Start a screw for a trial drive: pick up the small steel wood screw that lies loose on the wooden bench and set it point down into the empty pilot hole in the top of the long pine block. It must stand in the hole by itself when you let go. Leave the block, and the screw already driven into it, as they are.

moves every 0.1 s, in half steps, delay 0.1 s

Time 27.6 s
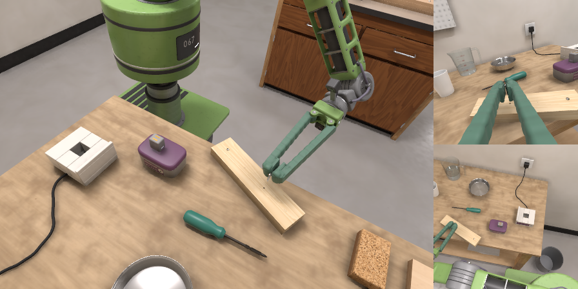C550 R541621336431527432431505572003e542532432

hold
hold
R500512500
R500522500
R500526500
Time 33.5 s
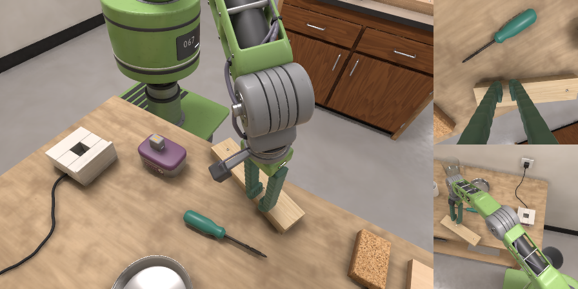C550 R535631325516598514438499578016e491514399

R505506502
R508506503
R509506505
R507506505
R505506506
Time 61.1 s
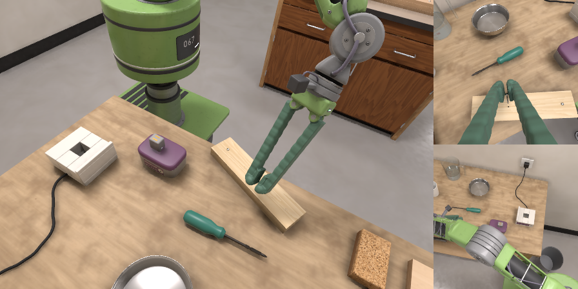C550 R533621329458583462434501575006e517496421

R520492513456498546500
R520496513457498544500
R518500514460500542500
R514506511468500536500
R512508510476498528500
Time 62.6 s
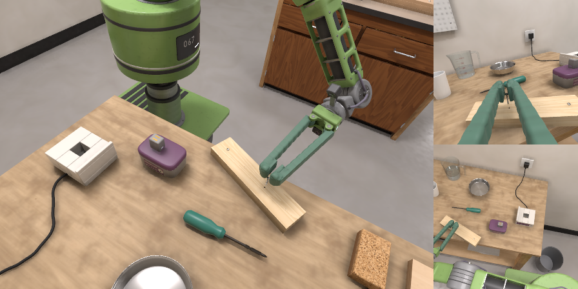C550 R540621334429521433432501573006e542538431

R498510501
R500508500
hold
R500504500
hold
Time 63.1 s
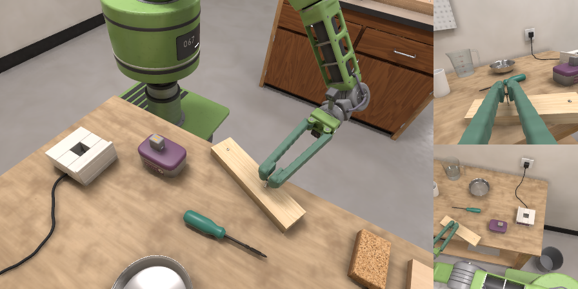C550 R539624334429521433432501573006e542540431

R500504500
hold
R500504500
R500506500
hold
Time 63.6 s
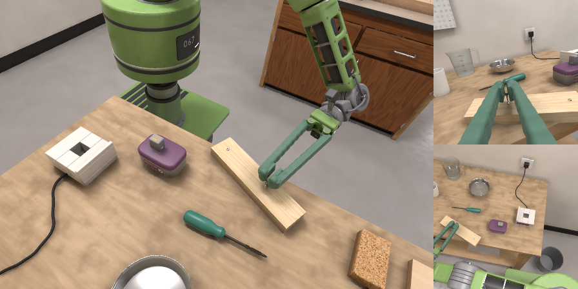C550 R539624334429521433432501573006e542541431

hold
hold
R500502500500500500500
R500504500
hold
hold
R500502500
R500502500500500500510
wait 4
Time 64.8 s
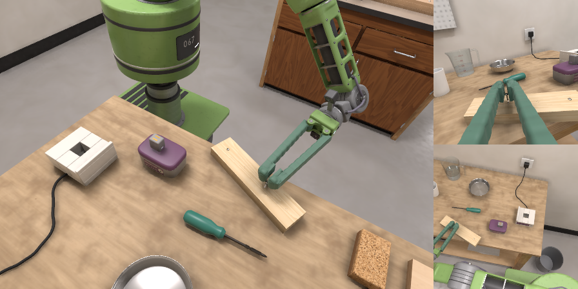C550 R539625334429520433432501573006e542542431

hold
R500498500500500500525
R504496503
R507492505
R514480515
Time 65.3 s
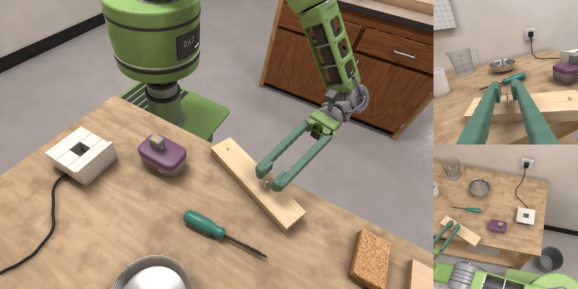C550 R540625335429520433432501573028e542542431

R526470525
R538458537
R545452542
R542450540
R535454534
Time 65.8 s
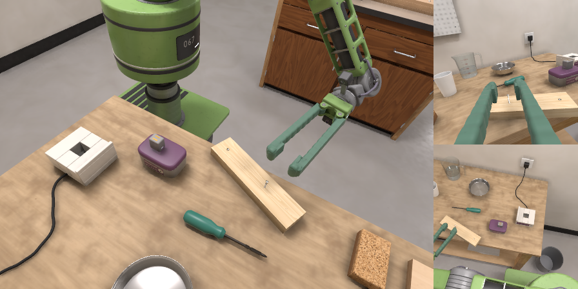C550 R548615342429520433431501573041e545535437

R524466522
R513482513
R504492504
hold
hold
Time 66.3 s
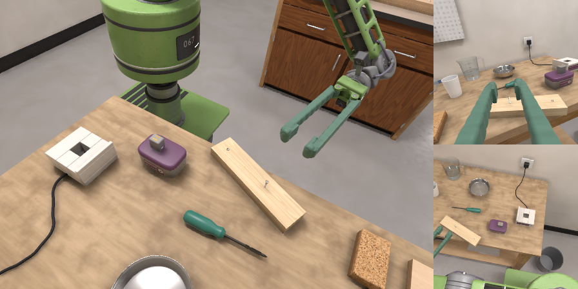C550 R554608348429521433432501573041e547530441

R500500500
hold
hold
hold
hold
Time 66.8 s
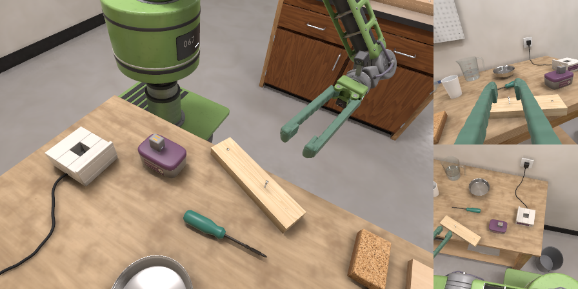C550 R554608348429520433432501573041e547531441

hold
hold
hold
hold
hold
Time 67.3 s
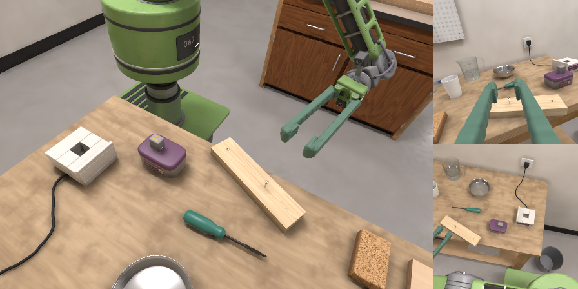C550 R554608348429520433432501573041e547531441

done
